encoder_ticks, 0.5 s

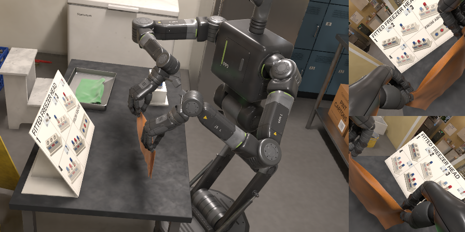R joints 85 24 -90 109 -135 86 -95, 477 -23 186, 4 -1 -100, 100 1 4, 0, tips 14 37 125, 22 51 126, 4 53 126, -13 47 121, -28 49 109. L joints 47 35 -35 104 49 -83 13, 521 169 185, 2 -1 -100, -88 47 -2, 0, tips 15 -41 125, 22 -57 127, 3 -54 126, -13 -47 122, -28 -49 109. Torso joints 390. Base. Camera 1122 1074 1033, -50 -67 -55, -85 51 14
3011,2320,1024,3285,517,3029,972,0,14,37,125,22,51,126,4,53,126,-13,47,121,-28,49,109,2584,2445,1655,3229,2605,1105,2193,0,15,-41,125,22,-57,127,3,-54,126,-13,-47,122,-28,-49,109,390,0,0,2048

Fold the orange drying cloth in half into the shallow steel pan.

3016,2441,1030,3331,570,2911,813,0,16,47,122,21,43,123,4,49,125,-13,47,121,-28,49,109,2573,2403,1615,3337,2482,993,2404,0,16,-50,122,21,-49,124,4,-50,124,-13,-47,122,-28,-50,109,391,0,0,2048
